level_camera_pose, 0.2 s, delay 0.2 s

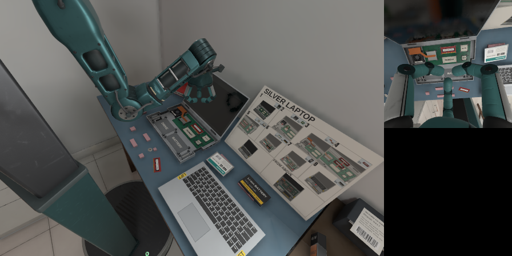R 64 435 574, 8 99 6, -1 6 -100, 19, tips 0 -18 137, 15 9 136, -16 9 137. Base. Camera 1419, 6 72 69, 100 -8 0
R516609393508599506499506400019t500500500i500500500m500500500 B500500500

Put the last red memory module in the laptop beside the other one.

R512615384514599505486507401040t500486501i511506500m489506500
